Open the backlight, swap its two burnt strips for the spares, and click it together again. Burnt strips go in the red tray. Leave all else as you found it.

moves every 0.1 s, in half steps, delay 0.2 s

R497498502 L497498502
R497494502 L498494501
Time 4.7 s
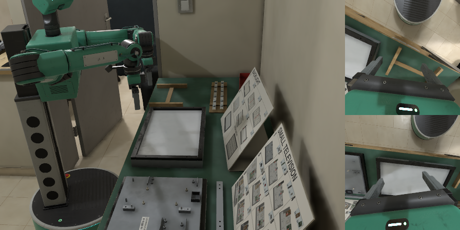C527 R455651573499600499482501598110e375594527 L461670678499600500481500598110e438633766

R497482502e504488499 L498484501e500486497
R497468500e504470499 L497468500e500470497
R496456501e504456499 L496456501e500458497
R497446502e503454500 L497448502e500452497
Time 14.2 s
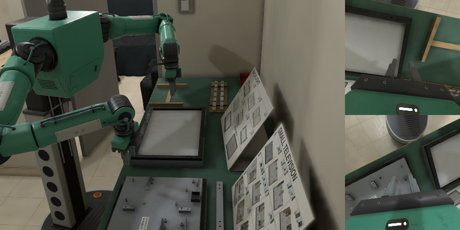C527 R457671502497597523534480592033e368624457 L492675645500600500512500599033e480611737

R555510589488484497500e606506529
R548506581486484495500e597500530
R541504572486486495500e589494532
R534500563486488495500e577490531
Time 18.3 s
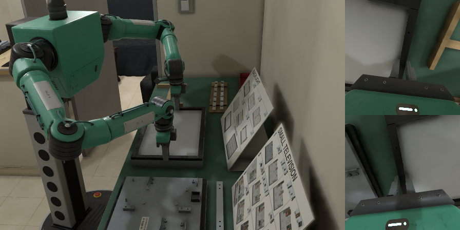C527 R484695535500600500511500599017e414633475 L497696645500600500510500600017e481619734

R497482500e506486498 L497482500
L497490500
hold
R498498501
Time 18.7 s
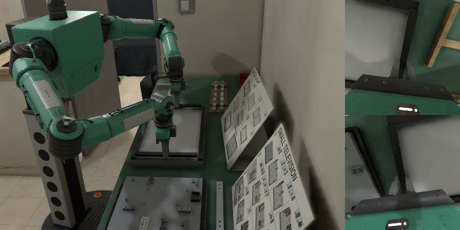C527 R484691535500600500511500599017e415630474 L496691645500600500510500600017e481617735

hold
hold
hold
L499498498
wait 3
R494498469 L502498529
R489502437 L507500558
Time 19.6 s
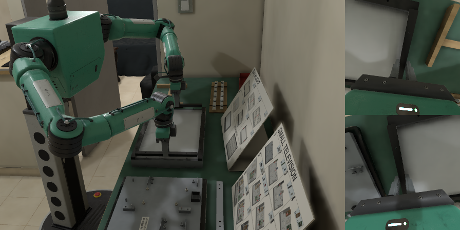C527 R484690535500600500511500599017e415630474 L497691645500600500510500600017e481617734

R486518430 L508516565
R488536443 L504536550
R494550467 L502552529
R497554487 L500554510
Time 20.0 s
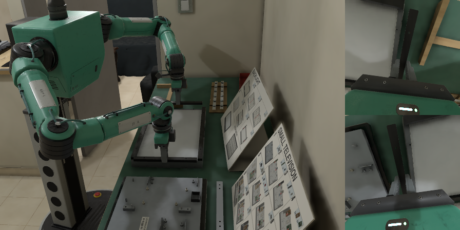C527 R483692525500600500511500599017e409629470 L498692654500600500510500600017e475615741

R497546500 L500544500
R498532501 L499530498
R498514501 L497516500
hold
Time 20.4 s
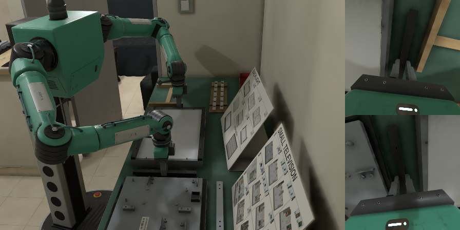C527 R482703521499600500511500599017e406633470 L499703658499600500510500600017e474618742

hold
R497504500500500500513 L497506500500500500513
hold
R498502501 L497502500
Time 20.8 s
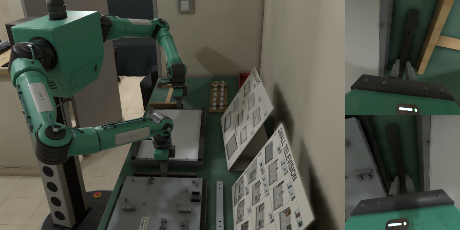C527 R482704521500600500511500599017e406634471 L499705658500600500510500600017e474618741

hold
hold
hold
R497470500 L497466500
R497440500e503474490 L496434498
